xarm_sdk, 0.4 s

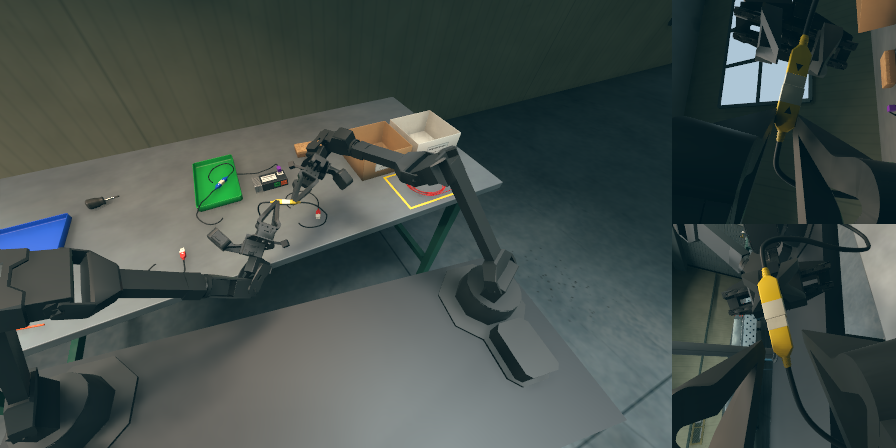R 364 -50 178, -75 59 -30, 51 23 -83, 30. L 351 5 187, 81 -46 36, 50 24 -83, 14. Camera -132 -20 653, 63 -17 -76, -26 -96 0
right.set_servo_cartesian([364.3, -50.4, 178.3, -109.9, -28.4, 61.3])
right.set_gripper_position(385)
left.set_servo_cartesian([351.3, 5.1, 186.6, -66.8, 25.4, -109.3])
left.set_gripper_position(179)

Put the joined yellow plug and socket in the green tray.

right.set_servo_cartesian([376.2, -55.7, 187.5, -110.5, -29.1, 62.7])
left.set_servo_cartesian([351.3, 4.8, 186.2, -66.9, 25.3, -109.5])
left.set_gripper_position(50)
